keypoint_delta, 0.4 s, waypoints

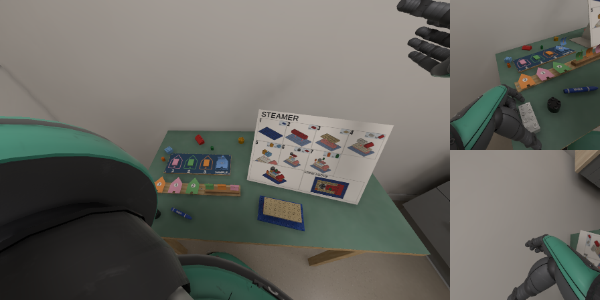R 324 44 332, -34 -15 93, 89 28 37, 96, tips 15 -12 123, 21 106 124, 4 106 125, -13 107 122, -28 104 102. L -357 551 212, 43 90 -6, -13 -1 -99, 58, tips 15 5 125, 15 -93 126, 6 -44 74, -10 -40 66, -22 -39 59. Base. Head 34 44. Camera 578, -3 73 68, 100 4 0

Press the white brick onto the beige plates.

R500500500 L500504500500500505499500496t500494500i500502500m500500500r499500500l501500500 B500500500
